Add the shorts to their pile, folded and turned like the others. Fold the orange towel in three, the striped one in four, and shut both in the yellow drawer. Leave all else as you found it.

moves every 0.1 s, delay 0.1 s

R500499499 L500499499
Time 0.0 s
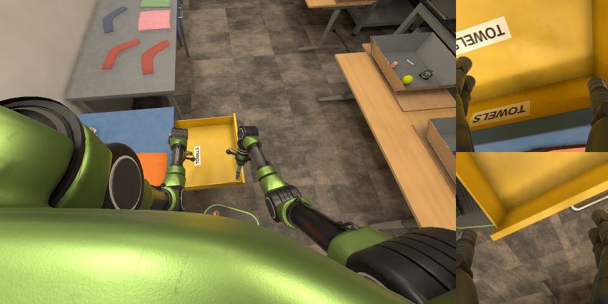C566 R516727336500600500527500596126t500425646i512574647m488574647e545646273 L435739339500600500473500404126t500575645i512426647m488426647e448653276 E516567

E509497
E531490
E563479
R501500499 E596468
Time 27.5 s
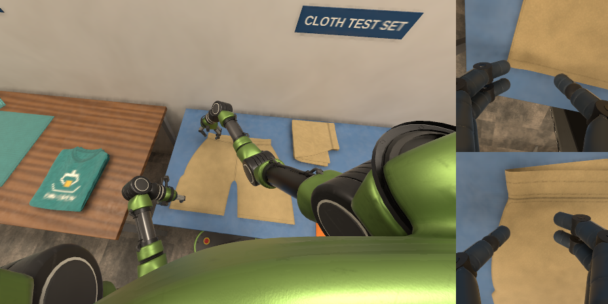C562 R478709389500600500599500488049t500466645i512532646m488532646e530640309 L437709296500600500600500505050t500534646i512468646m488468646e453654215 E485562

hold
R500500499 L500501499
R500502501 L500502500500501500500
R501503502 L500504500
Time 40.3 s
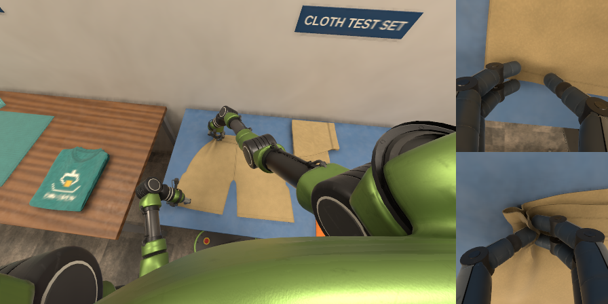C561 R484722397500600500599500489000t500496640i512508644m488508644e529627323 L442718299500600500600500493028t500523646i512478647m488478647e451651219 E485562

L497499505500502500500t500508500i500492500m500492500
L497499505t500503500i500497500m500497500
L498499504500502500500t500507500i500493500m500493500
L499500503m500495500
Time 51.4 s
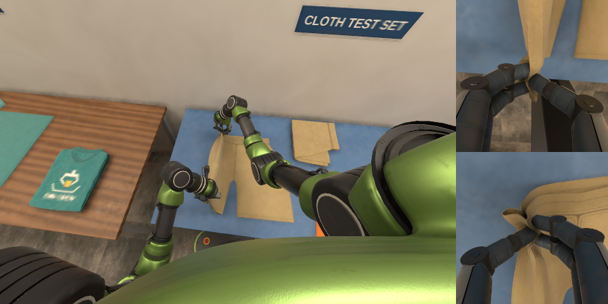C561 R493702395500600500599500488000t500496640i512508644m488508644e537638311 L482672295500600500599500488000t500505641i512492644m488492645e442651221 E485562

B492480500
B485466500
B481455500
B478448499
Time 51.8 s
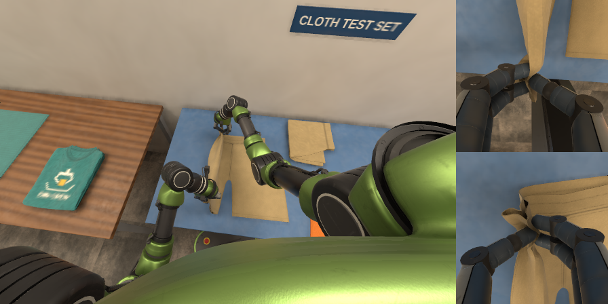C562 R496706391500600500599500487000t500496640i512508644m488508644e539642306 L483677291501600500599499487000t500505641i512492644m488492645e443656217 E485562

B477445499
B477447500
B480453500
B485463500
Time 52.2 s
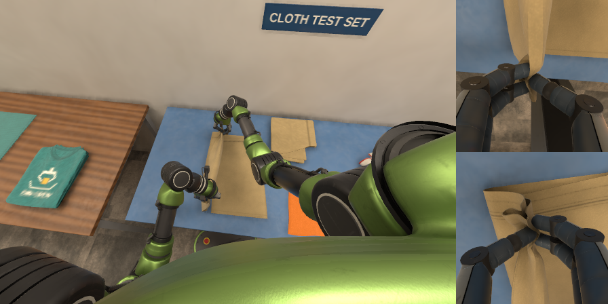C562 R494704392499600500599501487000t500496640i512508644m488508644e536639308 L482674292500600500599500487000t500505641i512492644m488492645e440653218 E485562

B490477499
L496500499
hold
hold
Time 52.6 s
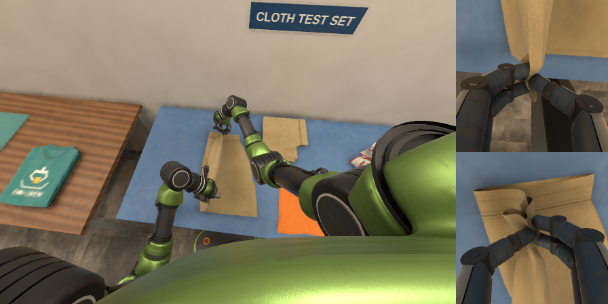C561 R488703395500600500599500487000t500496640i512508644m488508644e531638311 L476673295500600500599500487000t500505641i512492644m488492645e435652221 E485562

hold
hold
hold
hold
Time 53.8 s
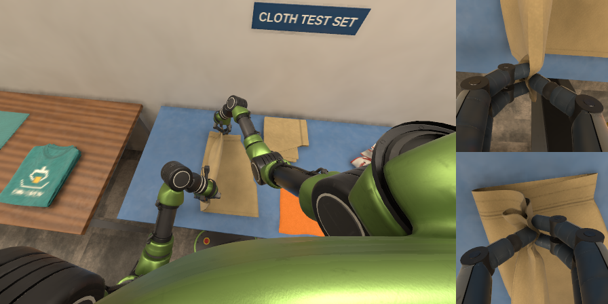C563 R496707389500600500599500487000t500496640i512508644m488508644e538643304 L483677289500600500599500487000t500505641i512492644m488492645e442656215 E485562

hold
R502500499 L506502498
R504500499 L512504498
R506501499 L519507497
R507502500 L522509497
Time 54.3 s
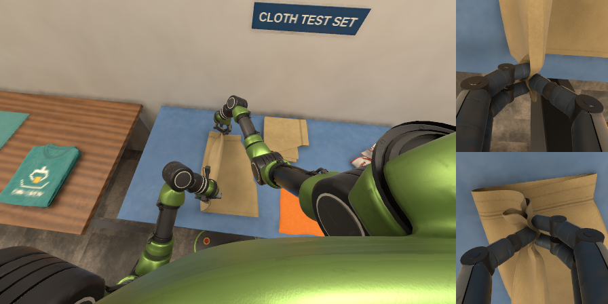C563 R497707389500600500599500487000t500496640i512508644m488508644e539643304 L485678288500600500599500487000t500505641i512492644m488492645e442656216 E485562

R507503500 L524512497
R507503500 L526514497
R507503500 L527516497
R508504500 L527518496
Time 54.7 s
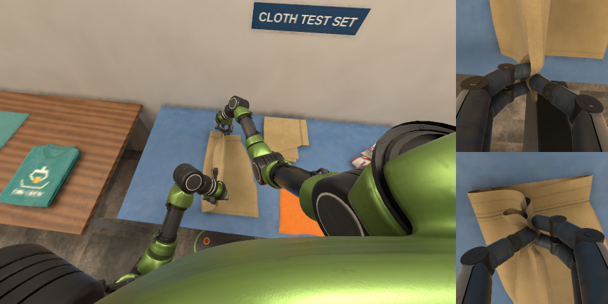C563 R499708389500600500599500487000t500496640i512508644m488508644e540643304 L493682288500600500599500487000t500505641i512492644m488492645e441657217 E485562

R508505499 L526519496
R508505499 L525521496
R507505499 L524522496
R506506499 L523524495
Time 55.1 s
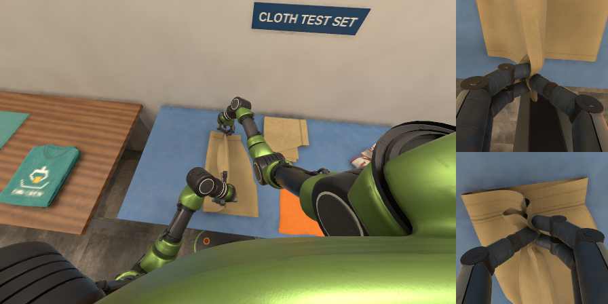C563 R502710389500600500599500487000t500496640i512508644m488508644e541643304 L501689287500600500599500487000t500505641i512492644m488492645e440657219 E485562

R505507499 L521524496
R505507498 L519525496
R504506498 L516524496
R504506499 L514523496
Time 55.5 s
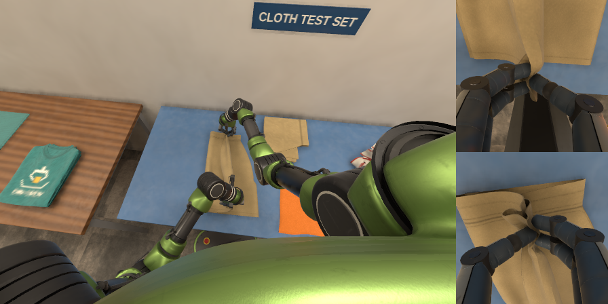C563 R503713389500600500599500487000t500496640i512508644m488508644e541643304 L508697286500600500599500487000t500505641i512492644m488492645e440657220 E485562

R503505499 L512521497
R502505499 L510518498
R501503499 L507512498
hold
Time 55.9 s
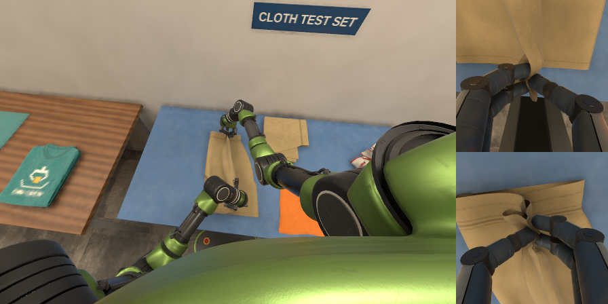C563 R504715389500600500599500487000t500496640i512508644m488508645e541643304 L512704285500600500599500487000t500505641i512492644m488492645e440657221 E485562

hold
L500500499500499500500
hold
hold
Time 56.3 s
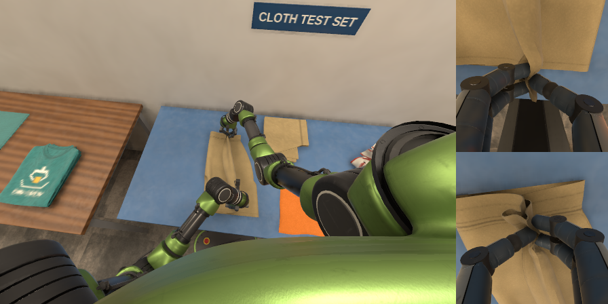C563 R504715389500600500599500487000t500496640i512508644m488508645e541643304 L513705285500600500599500487000t500505641i512492644m488492645e440657221 E485562

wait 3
L500500498
R501500499500499499500 L501502498500500499500
R501501499500499498500 L502504499
R502501499 L503506499500500498500
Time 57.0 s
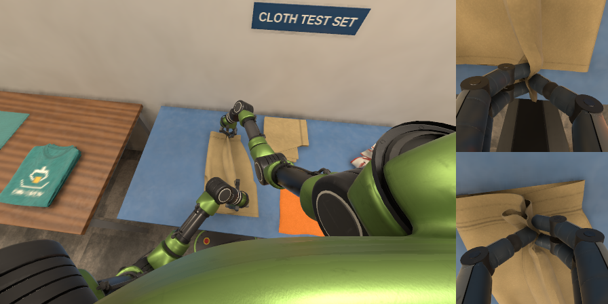C563 R505715389500600500599500487000t500496640i512508644m488508645e541643304 L513705285501600500599499488000t500505641i512492644m488492645e440657221 E485562

R502501499500500498500 L504506499
R502501499500500498500 L504506499500500498500
R501502499500500497500 L504506499500500498500
R501502499 L504506499500500498500
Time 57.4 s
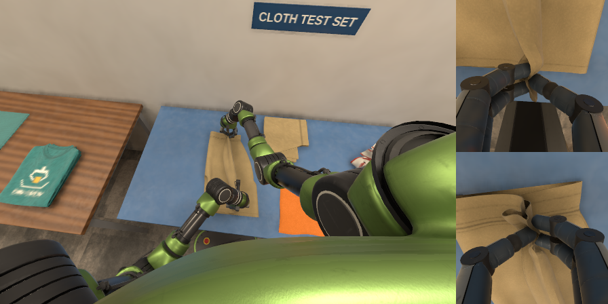C563 R505716389503600499599497488000t500496640i512508644m488508645e541643304 L514708285502600500599498488000t500505641i512492644m488492645e440657221 E485562

R501502499500500497500 L504506499500500498500
R502502499 L504506499500501498500
R501501499500500498500 L503506499500501498500
R501501499500500498500 L503506499500500498500
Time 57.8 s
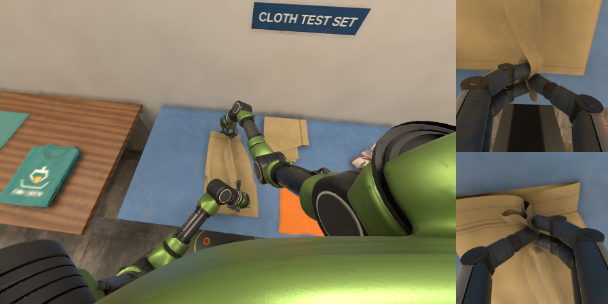C563 R506717389505600499599494488000t500496640i512508644m488508645e541643305 L516710285504600500599496487000t500505641i512492644m488492645e440657221 E485562

R501501499500500498500 L503506499500500497500
R502502499500500497500 L503506499
R502502499 L503506499500500498500
R501502499500500498500 L503506498499500498500
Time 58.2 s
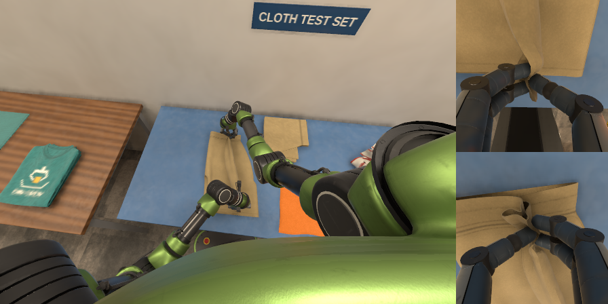C563 R506718389508600499599492488000t500496640i512508644m488508645e540642305 L516712285507600499599493487000t500505641i512492644m488492645e440657221 E485562

R501502499500500498500 L504506498
R501502499500500497500 L504506499500500497500
R501502499 L504507499
R501502499500500497500 L503507499500500497500
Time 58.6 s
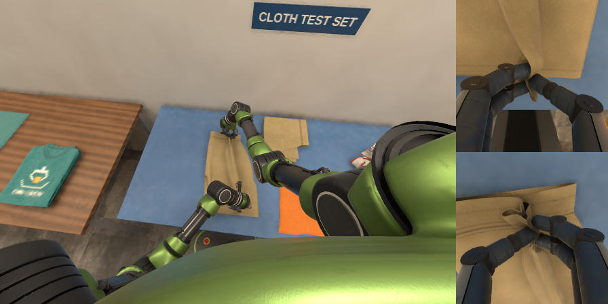C563 R507719389511599499599489488000t500496640i512508644m488508645e540642306 L518714285509600499599491487000t500505641i512492644m488492645e441657221 E485562

R501502499 L503507499
R502502499500500498500 L503506499500500497500
R502502499500500498500 L503506499500500497500
R502502499500500497500 L503506498
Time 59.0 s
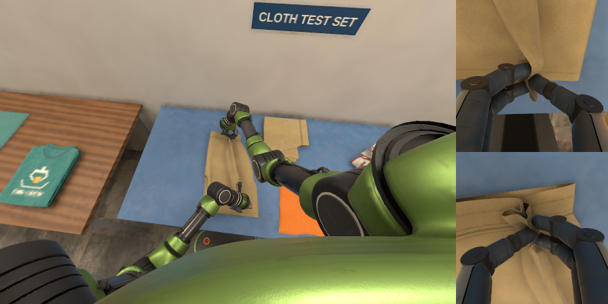C563 R507720389513599499598487488000t500496640i512508644m488508645e539642306 L519716285512599499598488487000t500505641i512492644m488492645e441657221 E485562

R501502499500500497500 L503506499500500497500
R501501499500500497500 L503507499500500497500
R501501499 L502507499500500497500
R501502499500500498500 L503507499499500497500
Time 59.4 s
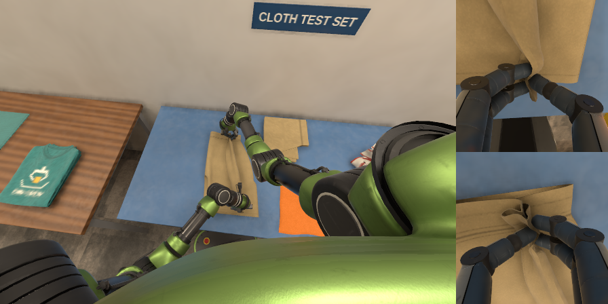C563 R508721389516599499598484488000t500496640i512508644m488508645e539641306 L520719285515599498598485488000t500505641i512492644m488492645e441657221 E485562

R501502499500500497500 L503506499500500497500
R501503499 L503506499500500497500
R501502499500500497500 L502507498500500497500
R501502499 L502507498500500497500
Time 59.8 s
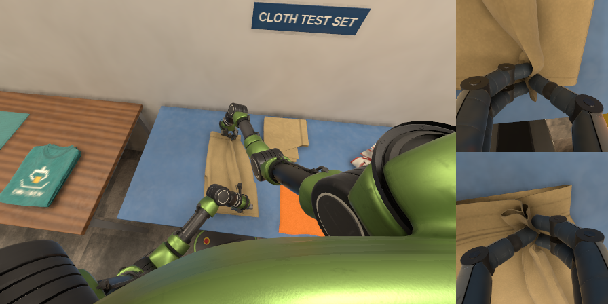C563 R508722389519598498597481488000t500496640i512508644m488508645e538641307 L521721285518598498597482487000t500505641i512492644m488492645e441657221 E485562

R501502499500500498500 L502506499
hold
R500500499
hold
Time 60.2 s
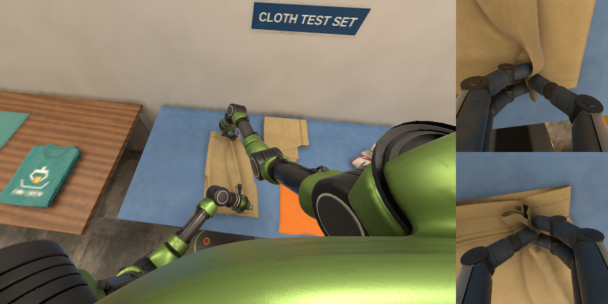C563 R509723389521598498597479488000t500496640i512508644m488508645e538640308 L522723285520598498597479488000t500505641i512492644m488492645e441657221 E485562

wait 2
R501499499t500517491i500482491 L501499498
R503499499t500510495i500488494m500488494 L503499498t500488494i500512494m500513494
R505499498t500497502i500499499m500499499 L504499498t500501501i500501499m500502499
R505498498t500486505i500508502m500508502 L504499498t500512505i500492502m500492502
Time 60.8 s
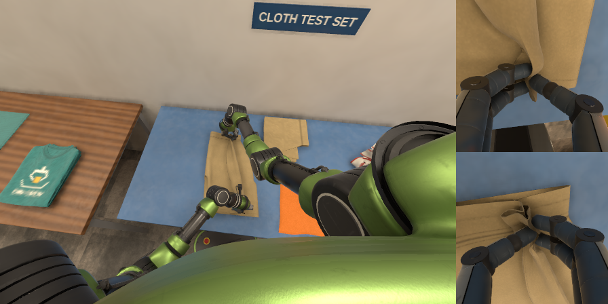C563 R509722389521598498597479488000t500496640i512509645m488509645e538640307 L522722285521598498597479488000t500505641i512492645m488491645e441657221 E485562

R505498498t500483506i500511502m500510502 L504499498t500515505i500489502m500490502
R505498498t500484505i500510502m500510502 L504499499t500514504i500490502m500491501
R505499498t500490502i500508501m500508501 L504499499t500510501i500491501m500492500
R505499498t500493500 L504499499t500504500i500496500m500496500
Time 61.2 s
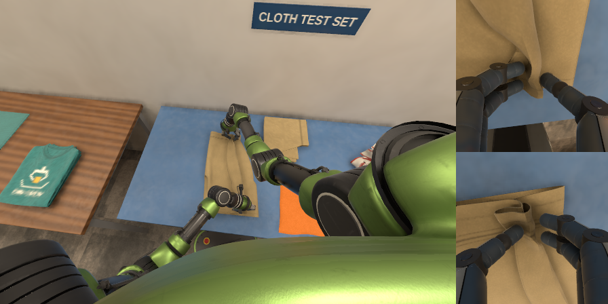C563 R511722388521598498597479488023t500479646i512519647m488519647e539641306 L523722285521598498597479488022t500521646i512481647m488481647e441657222 E485562

R505499499t500493500i500504500m500504500 L504499499t500504500i500495500m500495500
R505498499t500494500i500504500m500503500 L504499499t500503500m500496500
R505498499t500493500i500504500m500504500 L504499499t500504500i500495500m500495500
R505498499t500493500i500505500m500505500 L504499498t500503500
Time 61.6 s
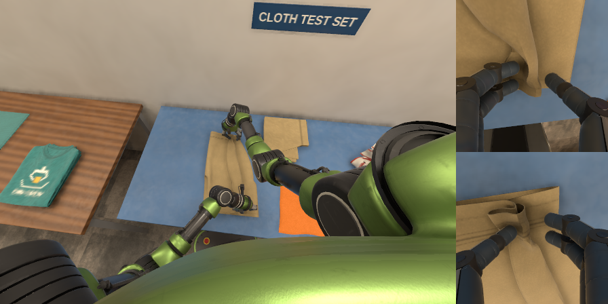C563 R513722388521598498597479488034t500472646i512524647m488523647e540642306 L525722285521598498597479488031t500525646i512476647m488476646e442657222 E485562

R505499499t500493500i500505500m500505500 L504499498t500504500i500495500m500495500
R505499498t500493500i500505500m500505500 L504499498t500504500
R505499498t500494500i500504500m500504500 L504499499t500505500i500495500m500495500
R505498498t500494500i500505500m500505500 L504499499i500497500m500497500
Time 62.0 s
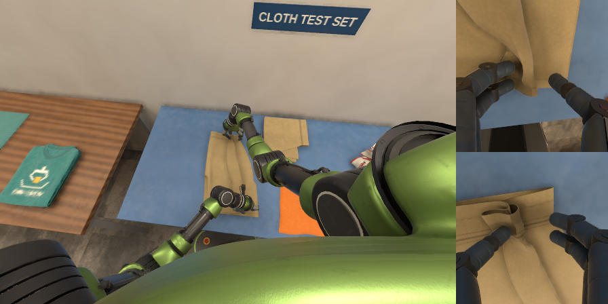C563 R514722388521598498597479488047t500465645i512529647m488529647e540642305 L526722284520598498597479488041t500529646i512472647m488472647e442657223 E485562

R505498498t500495500 L504499499t500505500i500495500m500495500
R505499498t500497500 L504499499
R503499499t500499500
Rt500501500 Li500499500m500499500
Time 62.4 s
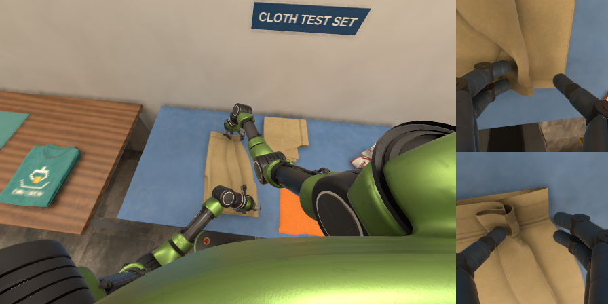C563 R516721388521598498597479488054t500461645i512532647m488532647e541643305 L527722284520598498597479488050t500534646i512467647m488467647e442657224 E485562

hold
Rt500502500 L500499499
Rt500503500
Rt500503500
Rt500503500
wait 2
R502499499t500501500 L502500498
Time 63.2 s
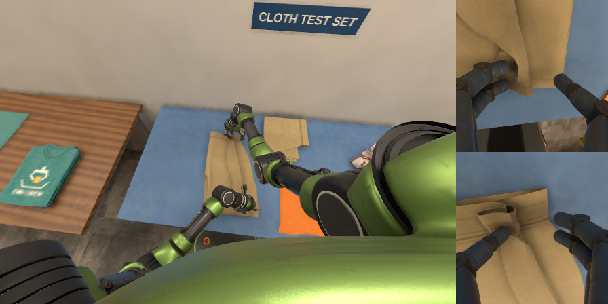C563 R516721388521598498597479488050t500466645i512533647m488533647e541643305 L528722284521598498597479488050t500534646i512467647m488467647e442657224 E485562

R504500498 L504500498
R507500498 L507500498
R508500498 L508500498
R510500498t500499500 L509500498
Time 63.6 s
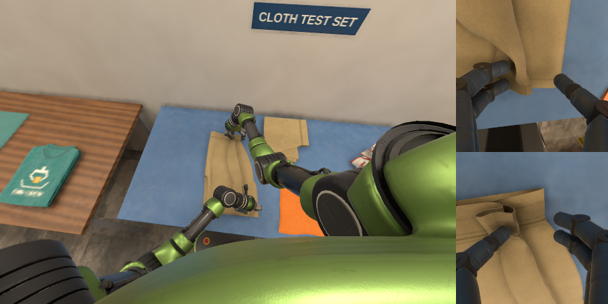C563 R518722387521598498597479488049t500466645i512533647m488533647e542643304 L529722284521598498597479488050t500534646i512467647m488467647e443657224 E485562

R510500498 L510500498
R511500497 L511500498
R511500497 L512500498
R512500497 L512500498
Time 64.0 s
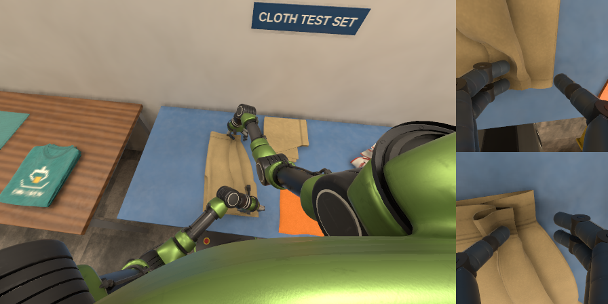C563 R521722387521598498597479488050t500466645i512533647m488533647e543644303 L533722283520598498597479488050t500534646i512467647m488467647e444657226 E485562

R512500497 L511500497
R511500497 L511500497
R510500498 L511500497
R510499498 L510500498
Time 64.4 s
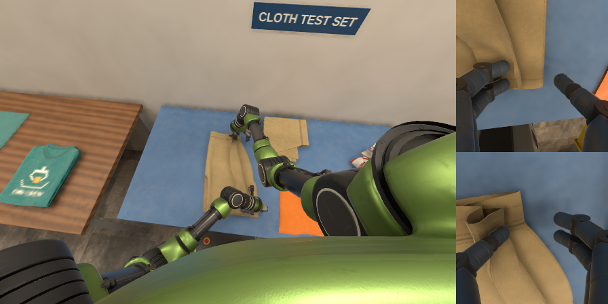C563 R525722386521598498597479488050t500466645i512533647m488533647e545645302 L536722283520598498597480487050t500534646i512467647m488467647e446657228 E485562

R510499498 L509500498
R509499498 L508500498
R507500498 L507500498
hold
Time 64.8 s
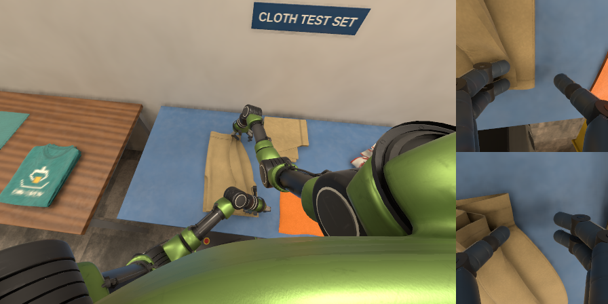C563 R528722386521598498597479488050t500466645i512533647m488533647e546645301 L539722282520598498597479488050t500534646i512467647m488467647e447657229 E485562

L502499499
hold
hold
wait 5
R501494499 L501494499
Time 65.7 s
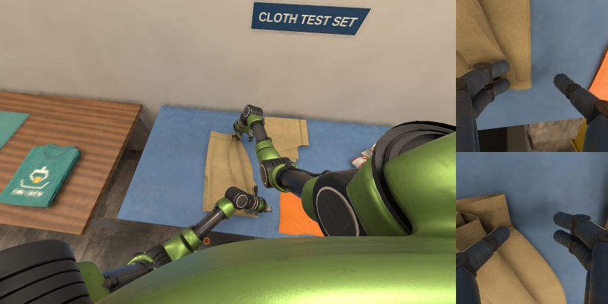C563 R528722386521598498597479488050t500466645i512533647m488533647e546645301 L540722282521598498597479488050t500534646i512467647m488467647e447657229 E485562

R503489499 L503488499
R503483498 L504481499
R503480498 L503478499
R502478498 L501476499
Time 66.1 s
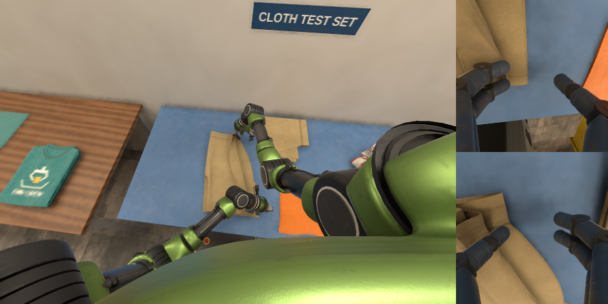C563 R529718386521598498597479488050t500466645i512533647m488533647e547646300 L541717282521598498597479488050t500534646i512467647m488467647e448657229 E485562

R500477499 L499475500
R497476499 L496475503
R495476498 L492475507
R492475496 L489476511
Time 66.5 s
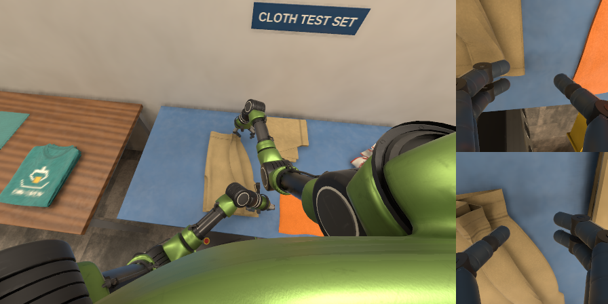C563 R529711386521598498597479488050t500466645i512533647m488533647e546647299 L540709284521598498597479488050t500534646i512467647m488467647e447657229 E485562

R489476495 L486477513
R486477494 L483478516
R483478494 L480480518
R482480493 L478482520
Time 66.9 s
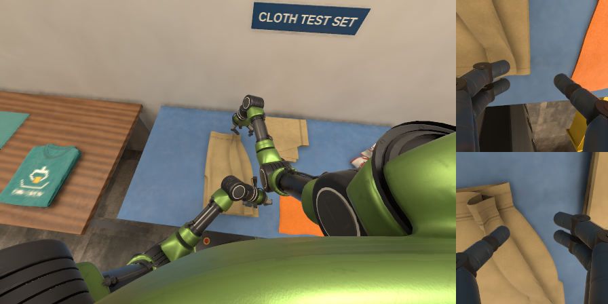C563 R525703384521598498597479488050t500466645i512533647m488533647e545647298 L535702289521598498597479488050t500534646i512467647m488467647e447657229 E485562

R482482494 L478485520
R482485494 L479488519
R484487495 L481491516
R489491496 L487494511
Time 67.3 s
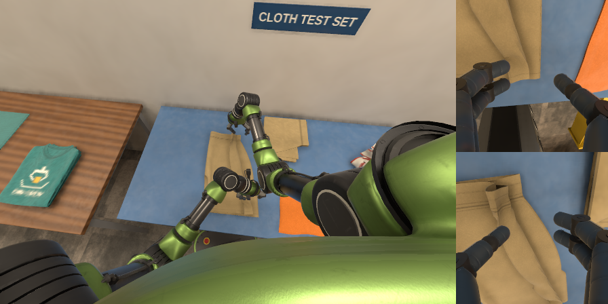C563 R519698383521598498597479488050t500466645i512533647m488533647e543647297 L528698295521598498597479488050t500534646i512467647m488467647e448657230 E485562

hold
hold
hold
hold
R498500501500500499500t500498500i500503500m500502500 L492499501
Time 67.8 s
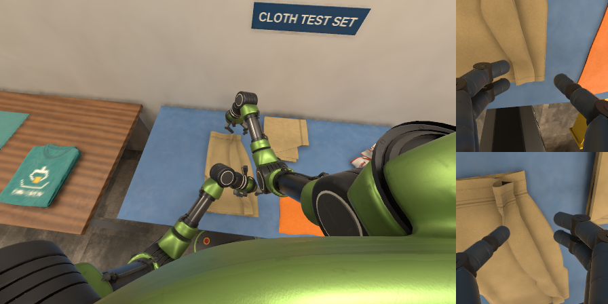C563 R518697382521598498597479488050t500466645i512533647m488533647e543647297 L527697297521598498597479488050t500534646i512467647m488467647e448657231 E485562

R496502503t500496500i500504500m500504500 L484498503499498501500
R493503505499500498500i500504500 L475498504499497502500
R492504506t500497500i500504500m500504500 L471498505500496502500
R491505507500500498500t500497500i500504500m500504500 L467497506500496503500
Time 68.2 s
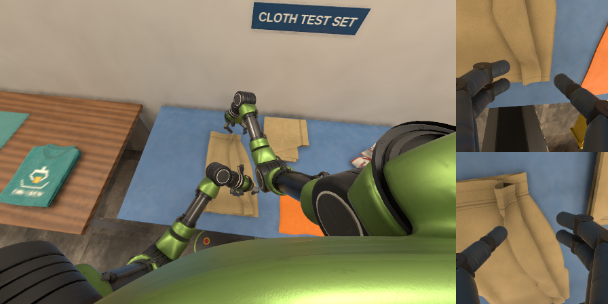C563 R516698384522597497597477488057t500462645i512536647m488536647e542646300 L520697298519598498598481490050t500534646i512467647m488467647e447657229 E485562

R492506507500500498500t500497500i500504500m500504500 L464497507500495503500
R492508507500500497500t500496500i500504500m500504500 L460497508500495504500
R492508508500500497500t500496500i500504500m500504500 L458497509500494504500
R492509507500500497500t500496500i500504500m500504500 L456497509500494504500
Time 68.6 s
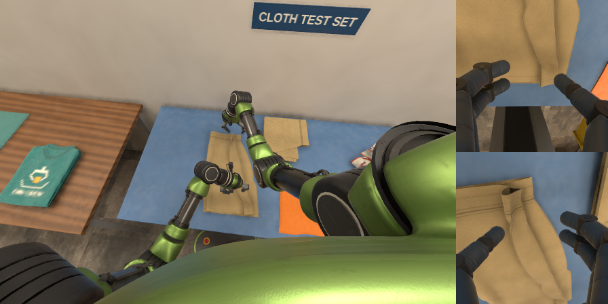C563 R514701387525597497596475488065t500458645i512541647m488540647e540644303 L508696301516599499599484496050t500534646i512467647m488467647e445657226 E485562

R493511506500500497500t500496500i500504500m500504500 L454497509500494504500
R494511505500500497500t500496500i500504500m500504500 L453497509500494504500
R495512504500500497500t500496500i500504500m500504500 L452497510500494505500
R496512503500501497500t500496500i500504500m500504500 L452497510500494505500
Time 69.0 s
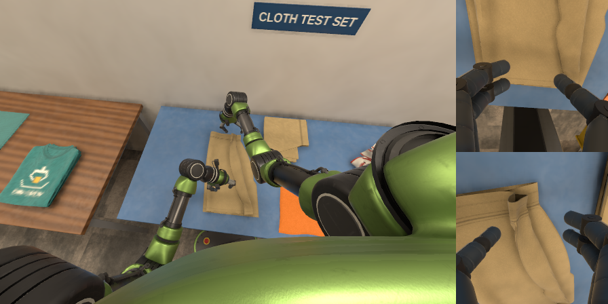C563 R512705389529596496595471488074t500454645i512545647m488545647e538641306 L493695305512599499599488503050t500534646i512467647m488467647e445657223 E485562

R498513502 L452497510500494505500
R499514500500500498500 L452497510500494504500
R500514499 L453497510499494504500
R500514499500500500500 L454496509499494504500
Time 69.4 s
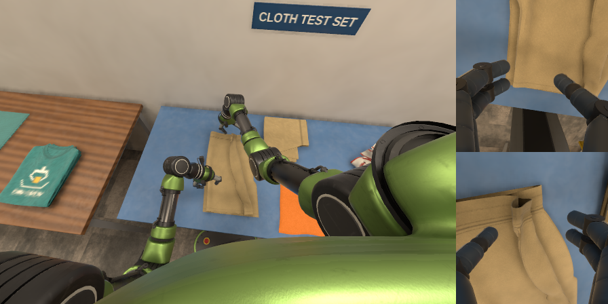C563 R511710389531595496594469488079t500451645i512548647m488547647e537640308 L477694308508600500599492509050t500534646i512467647m488467647e446657222 E485562

R500514499 L456496509499494505500
R501515499 L458497509500494505500
R501514499 L460497509500495504500
R501514499 L463497508500495504500
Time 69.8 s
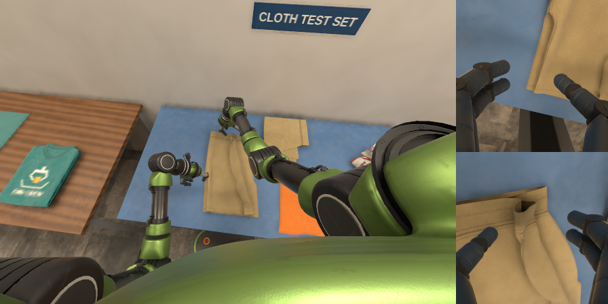C563 R511715389531595495594469488079t500451645i512548647m488547647e536639309 L463693312504600500599496516050t500534646i512467647m488467647e446657225 E485562

R501513499 L465497507500495503500
R501512499 L469498506500496503500
R501510498 L474498504500497503500
R501506498 L483499503500498502500
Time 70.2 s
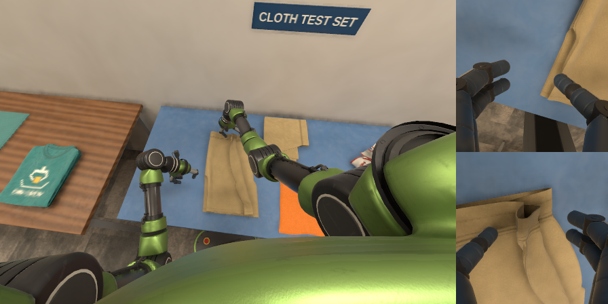C563 R512719389531595495594469488079t500451645i512548647m488547647e536638309 L452693314501600500598499521050t500534646i512467647m488467647e446657227 E485562

R501503499
L497499500
hold
hold
hold
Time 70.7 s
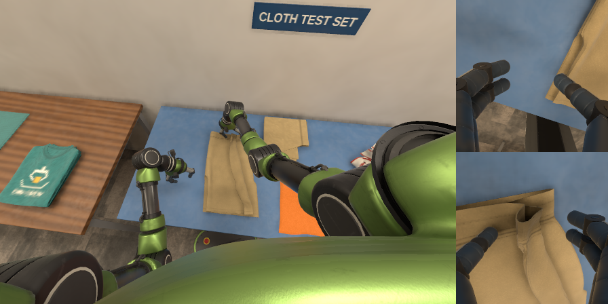C563 R512720389531595496594469488079t500451645i512548647m488547647e536638310 L450693315500600500598500522050t500534646i512467647m488467647e446657228 E485562

R501499498
R504499498500501500500
R506499497500502500500
R508499497500503500500
R508499496500503500500
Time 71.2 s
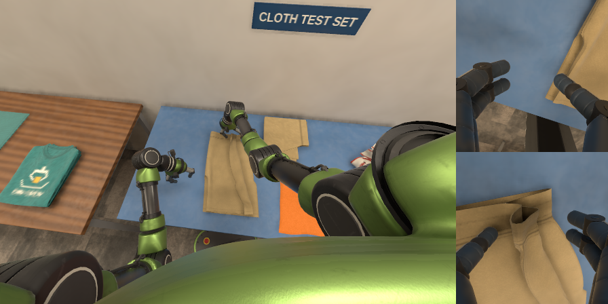C563 R513720389531595495594469486079t500451645i512548647m488547647e537639309 L450693315500600500598500522050t500534646i512467647m488467647e446657228 E485562

R508499496500503500500
R507499496500503500500
R507499497500503500500
R507499496500503500500
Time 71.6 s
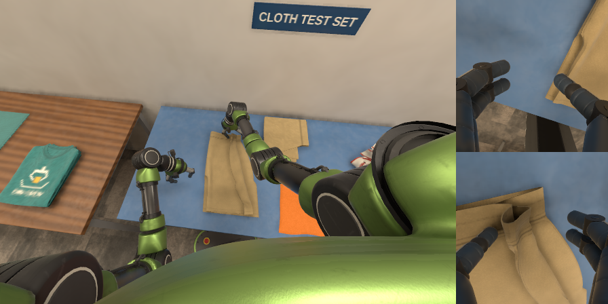C563 R516720388530595494594469483079t500451645i512548647m488547647e538640307 L450693315500600500598500522050t500534646i512467647m488467647e446657228 E485562

R507499496500503500500
R507499496500503500500
R507499496500503500500
R507499496500503500500
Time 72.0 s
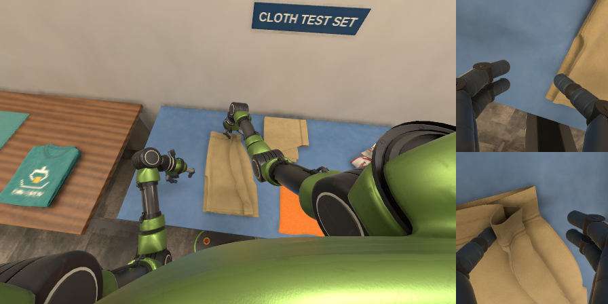C563 R518720387530595493593469480079t500451645i512548647m488547647e539642306 L450693315500600500598500522050t500534646i512467647m488467647e446657228 E485562

R507499496501503500500
R507499495501503500500
R507500495500503500500
R507499495500503500500
